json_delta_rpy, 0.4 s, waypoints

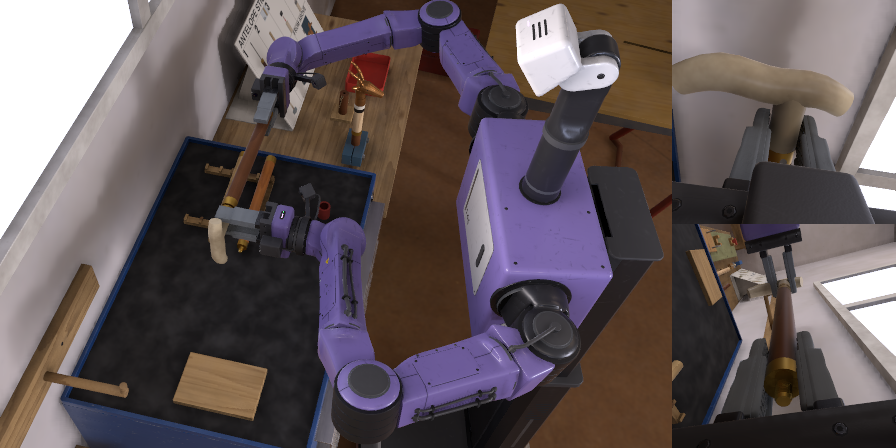R 528 -255 229, 20 98 1, 5 -2 100, 23. L 577 -8 232, 98 -20 -2, 2 -1 100, 25. Base. Camera 428 750 1237, -4 -60 -80, -100 -1 6

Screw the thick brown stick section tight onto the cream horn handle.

{"right": {"position": {"x": -0.8, "y": -0.1, "z": -0.2}, "rotation": {"roll": -3.5, "pitch": -18.2, "yaw": 0.5}, "grip": 0.40}, "left": {"position": {"x": -0.1, "y": 0.1, "z": 0.8}, "rotation": {"roll": -0.4, "pitch": -0.1, "yaw": 0.1}, "grip": 0.16}, "base": {"forward": -0.1, "left": 0.0, "turn_left": 0.0}}
